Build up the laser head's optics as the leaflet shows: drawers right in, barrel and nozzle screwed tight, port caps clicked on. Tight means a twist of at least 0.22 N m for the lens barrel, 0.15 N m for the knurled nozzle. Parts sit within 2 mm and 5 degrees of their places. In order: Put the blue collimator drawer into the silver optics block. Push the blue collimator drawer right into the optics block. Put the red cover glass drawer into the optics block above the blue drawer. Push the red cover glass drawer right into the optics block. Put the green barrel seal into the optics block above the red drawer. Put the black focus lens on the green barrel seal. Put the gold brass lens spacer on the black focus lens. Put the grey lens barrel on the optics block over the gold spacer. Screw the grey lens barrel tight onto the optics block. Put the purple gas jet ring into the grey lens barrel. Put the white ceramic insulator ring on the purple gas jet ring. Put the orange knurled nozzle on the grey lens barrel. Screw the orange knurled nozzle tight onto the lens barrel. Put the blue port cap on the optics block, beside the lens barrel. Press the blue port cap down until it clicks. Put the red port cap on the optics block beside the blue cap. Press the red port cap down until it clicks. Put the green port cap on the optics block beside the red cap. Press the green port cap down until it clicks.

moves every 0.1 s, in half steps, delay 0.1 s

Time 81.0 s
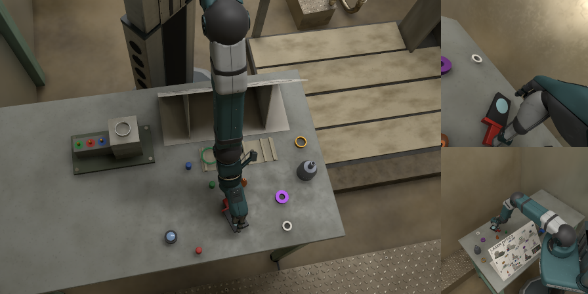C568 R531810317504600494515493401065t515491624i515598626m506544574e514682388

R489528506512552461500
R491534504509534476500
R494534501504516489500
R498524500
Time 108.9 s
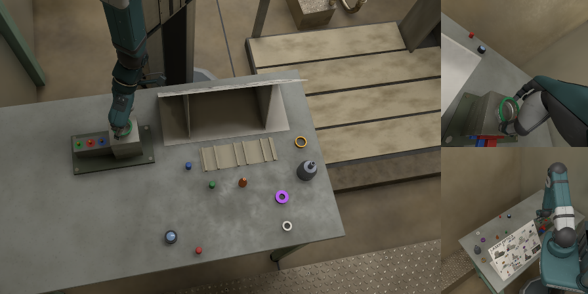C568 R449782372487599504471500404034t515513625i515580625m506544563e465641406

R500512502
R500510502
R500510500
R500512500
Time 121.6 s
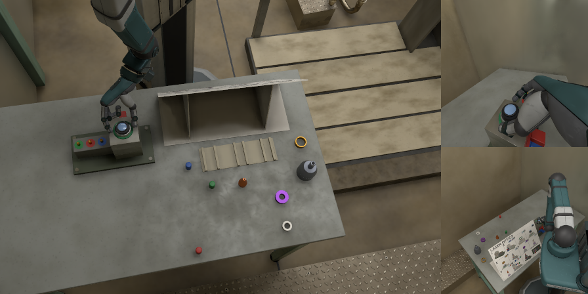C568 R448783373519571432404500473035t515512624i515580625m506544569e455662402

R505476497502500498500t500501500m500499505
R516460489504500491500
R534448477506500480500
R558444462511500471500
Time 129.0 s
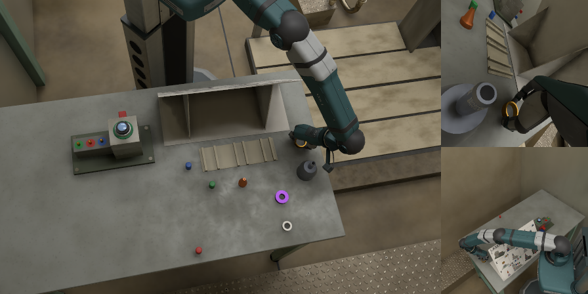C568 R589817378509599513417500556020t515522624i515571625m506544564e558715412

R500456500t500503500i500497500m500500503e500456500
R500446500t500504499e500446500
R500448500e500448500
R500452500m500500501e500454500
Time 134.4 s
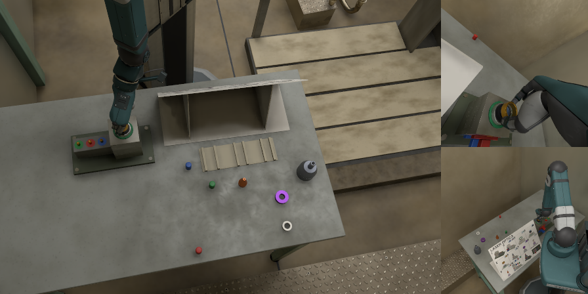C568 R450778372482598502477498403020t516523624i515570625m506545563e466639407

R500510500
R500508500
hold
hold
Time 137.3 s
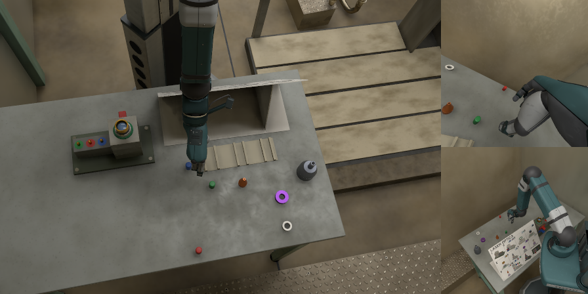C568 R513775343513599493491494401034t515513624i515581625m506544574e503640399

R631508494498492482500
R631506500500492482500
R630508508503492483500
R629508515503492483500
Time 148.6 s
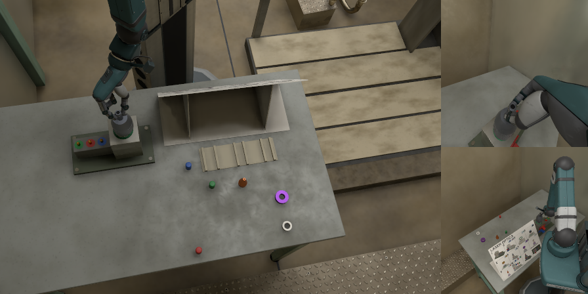C568 R449760373521591463414500450004t516533623i516559625m507545562e466626418

R500480500
R500490500
hold
hold
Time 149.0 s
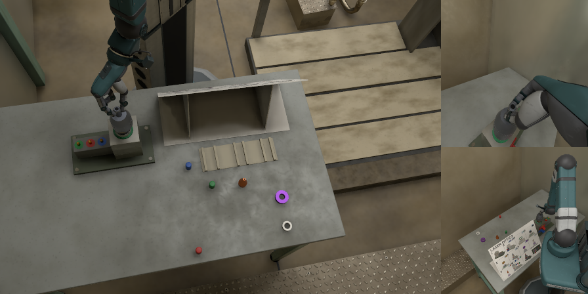C568 R449757373521591463414500450004t516533623i516559625m507545562e467624420

hold
hold
hold
R500500498
R498504498
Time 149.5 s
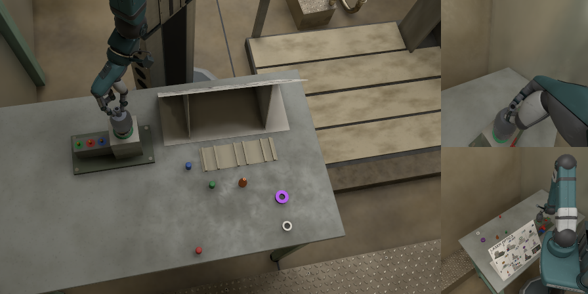C568 R449757372521591463414500449004t516533623i516559625m507545562e467624419

R495506497
R495506497
R498504500502500500500
R500506502
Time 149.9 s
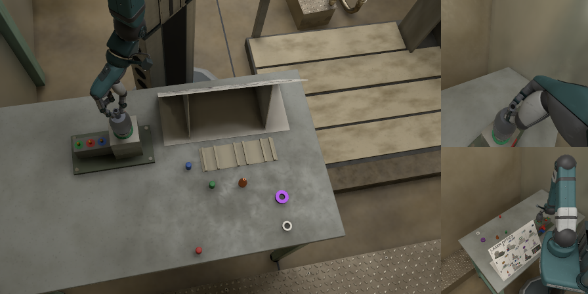C568 R448759372521591464414500449004t516533623i516559625m507545562e466625419

R500508502
R500510500
R500510500
R500510500
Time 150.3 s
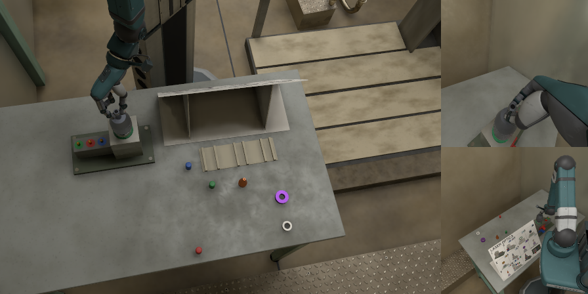C568 R448761372521591464414500449004t516533623i516559625m507545562e466627417

R500510500
R500510500
R500510500
R500510500
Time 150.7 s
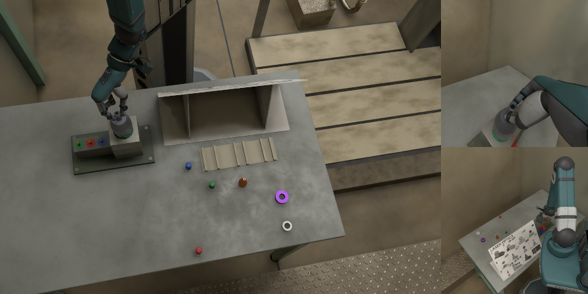C568 R448764372521591464414500449004t516533623i516559625m507545562e465629415

R500510500
R500508500
R500508502
R500510502
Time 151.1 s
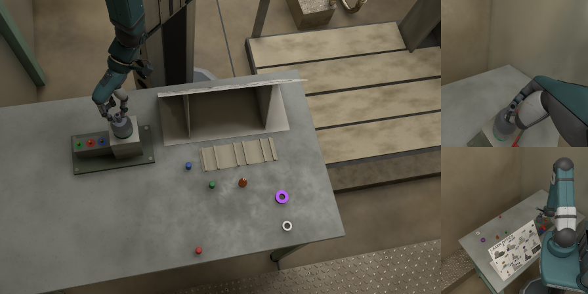C568 R448766372521591464414500449004t516533623i516559625m507545562e464631414

R500510500t500515495i503485494
R498498500
hold
hold
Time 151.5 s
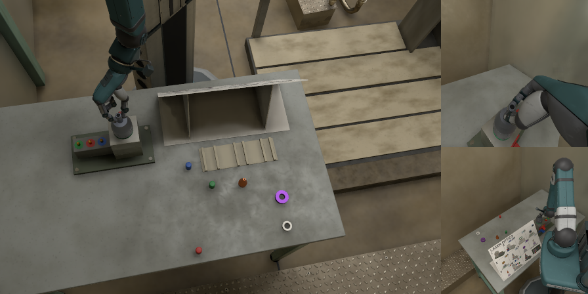C568 R449766372521591464414500449004t516532624i517558624m507545562e464632414

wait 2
R500498500
Rt500510497i501492497
Rt500502500i500499500
Rt500498500i500502500
R498500500t500496500i500503500
Rt500492500i500508500m500500502
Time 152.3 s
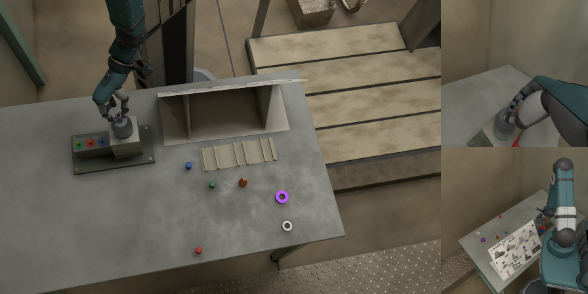C568 R448766372521591464414500450007t516530624i517560625m507545562e464632414

Rt499479500i499521501m500499506
Rt499483500m500498507
Rt499489500i499513500m500499507
Rm500500506
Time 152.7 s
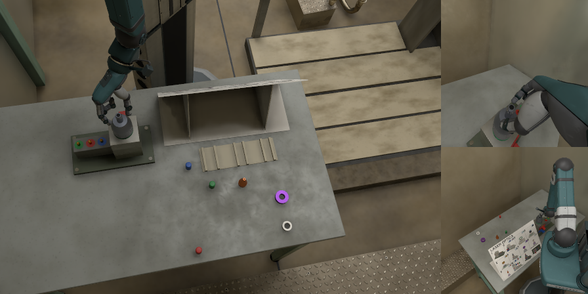C568 R448766372521591464414500450035t515512624i516580625m507543570e464632414

hold
hold
Rm500500501
R500500500504498499500
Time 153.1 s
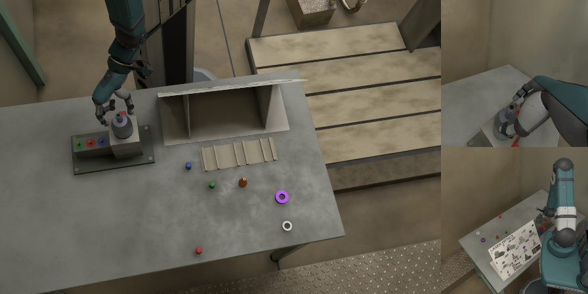C568 R448766372522591465414501449037t515511624i515582625m507543574e464632414

R499502496514494497500
R498502492525488495500i500501500
R496504489539480492500
R495508487551472490500
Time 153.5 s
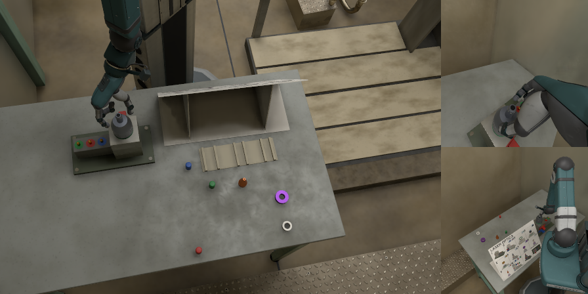C568 R448767371527595484419513443037t515511624i515582625m507543574e465628416

R495510485558466484500
R493510485558464482500
R494510489549468482500
R496508493539474482500
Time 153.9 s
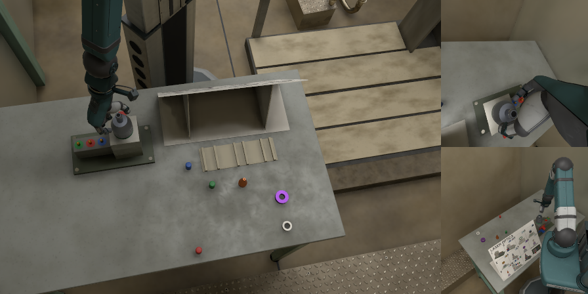C568 R447769370537588530438547437037t515511624i515582625m507543574e464632413

R499506494526482487500
R502506498517488493500
R500504500507494496500
R500500500
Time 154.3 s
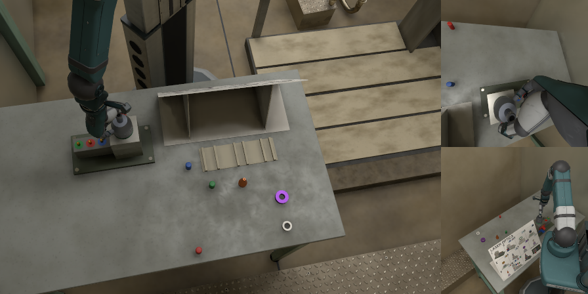C568 R447770370539580546448560439037t515511624i515582625m507543574e463638409

hold
hold
R502502500
R502504498
hold
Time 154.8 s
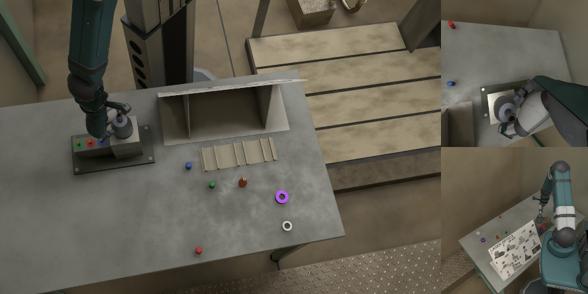C568 R448770370539580546448560439037t515511624i515582625m507543574e463638409

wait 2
Rt500505500i500495500
hold
Ri500495500
hold
Rt501511499i501489499m500500498
Rt501519497i501481497m500500497
R498500502500510500500t501522496i502479496m500500497
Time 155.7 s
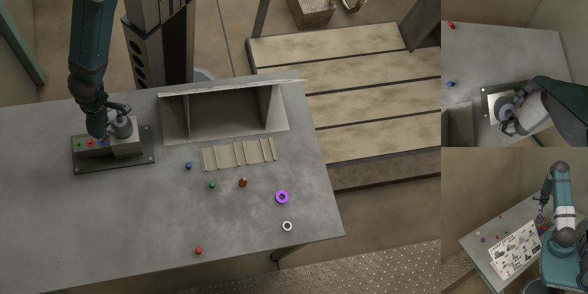C568 R447770369539580545448560439029t515516624i515577625m507543572e463638409

R495500505502532500500t501523495i502477495m500500497
R492500510502558498500m500500497
R491500514502580498500m500500497
R493500518504594497500m500500497
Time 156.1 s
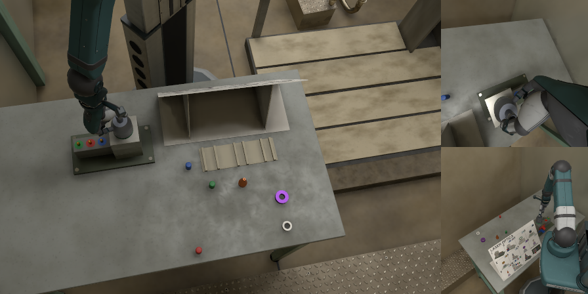C568 R447770370553581525428559463027t515518624i515578625m507544568e462636411

R496500519504600497500
R498502521504602497500t501519496m500500497
R502502520503602495500
R508502521503602495500
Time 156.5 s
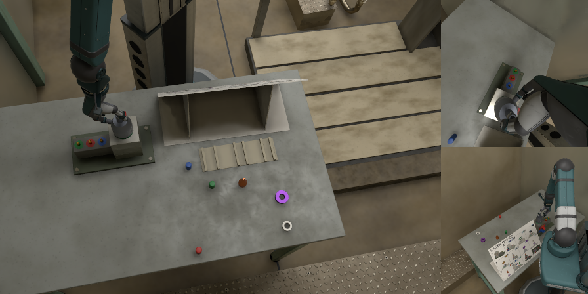C568 R446770372556580480423560523028t515518624i515578625m507544565e462633414

R512502518503602495500m500501498
R515502515504602497500
R519502513502602498500
R520502510502598498500
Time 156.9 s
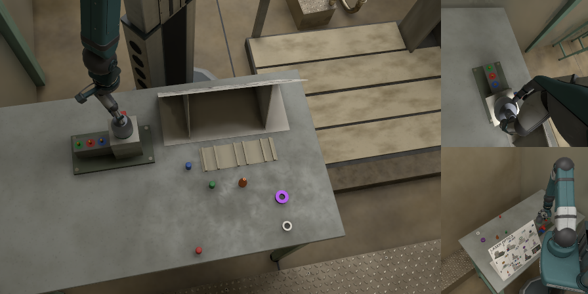C568 R448770374522580444470560574029t517517624i515578625m507545563e465630414

R520502506500592500500
R517500503498580500500t498521496i503477495
R515500501498562500500
R510500500498538500500
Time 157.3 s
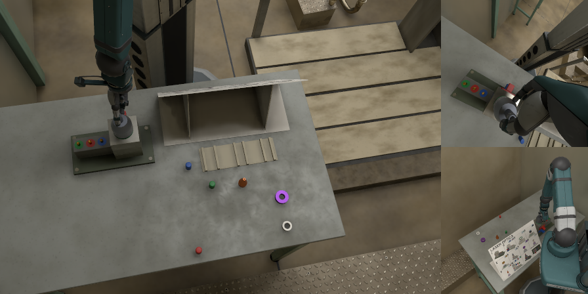C568 R450771375493581441511559580029t516517624i515577625m507545563e469630413

R506500501496516503500
hold
hold
R502500502500500500500
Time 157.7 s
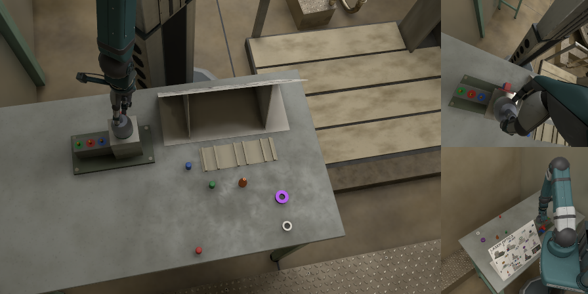C568 R450771375488581442517559579029t515517624i516577625m507545563e470630412

hold
hold
hold
Rt500518497i502481496
R502500502495498503500t500508499i501492499
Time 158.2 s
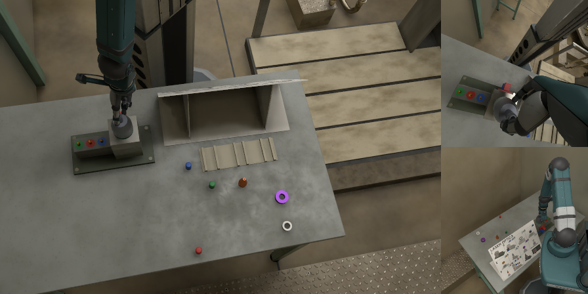C568 R450771375488582444518558580028t515517624i516576625m507545563e469630412

R504500501493496504500t500499500i500501500
Rt500498500i500503500
Rt500497500i500505500
Rt499498500
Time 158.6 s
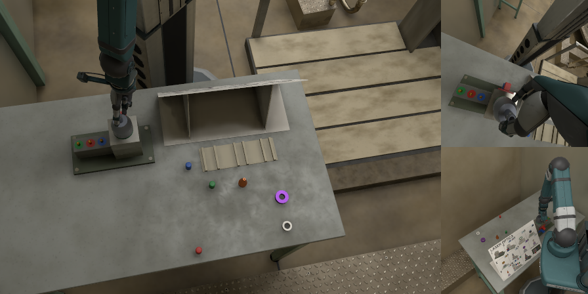C568 R450771375488580441516560579035t516512624i516580625m507545563e470630412

hold
hold
hold
hold
R500500500500498500500
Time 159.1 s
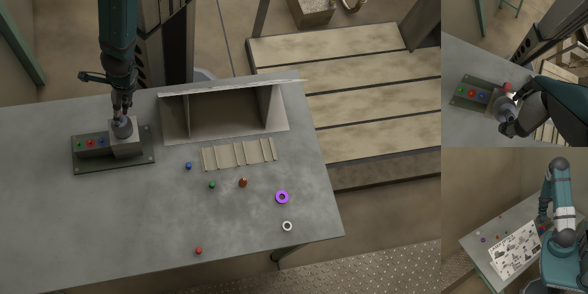C568 R450771375488580441516560578036t515512624i516581625m507545563e470629412

R496500501500478500500
R492500500500452500500
R485500499500426500500
R481500498500406500500m500500502
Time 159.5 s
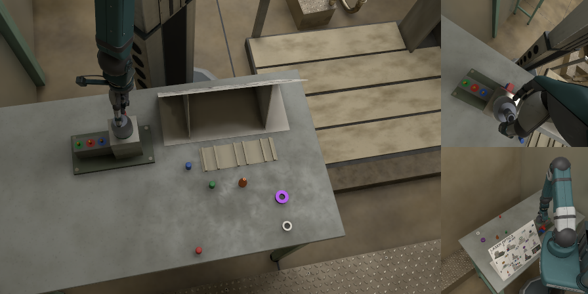C568 R449771375508580440489560579036t515512624i516581625m507545563e467630413

R482500493500394500500
R483500487500390500500
R487500486500390500500m500499502
R491500484498390500500
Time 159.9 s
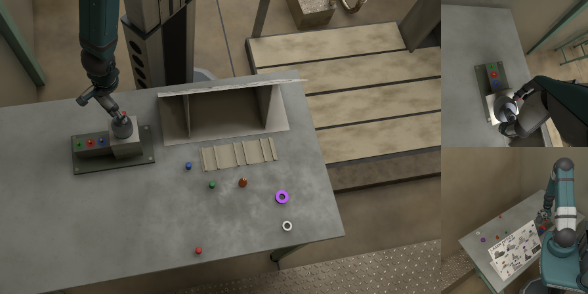C568 R447771373553580471430560539036t515512624i516582625m507544566e463632414

R492500481498390500500i499500500
R496500480500390500500
R502500481500390500500
R506500480500390500500
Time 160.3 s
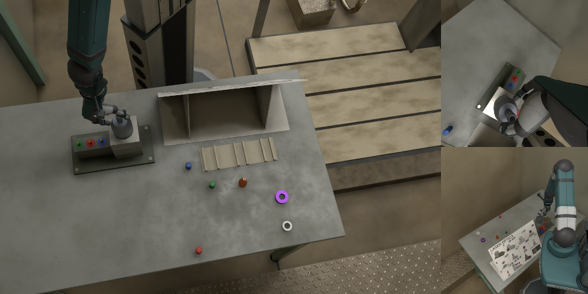C568 R447771371559580514422560482036t515512624i515582625m507543566e461636412

R509500482500390500500
R513500485498390500500i501500500
R516500489498392500500m500500502
R518500490500390500500m500500503
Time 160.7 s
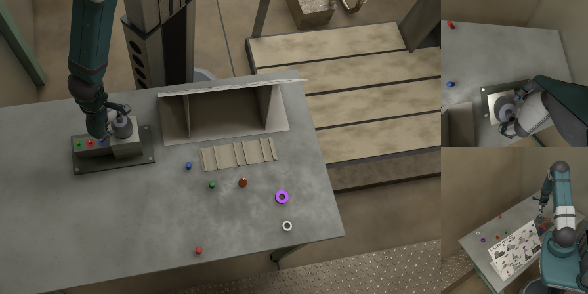C568 R448771369523580555469560426036t515512624i516582625m507543567e464638408

R519498494500390500500m500500503
R520500500500390500500m500500504
R519500504500390500500i499500500
R518500509500390500500
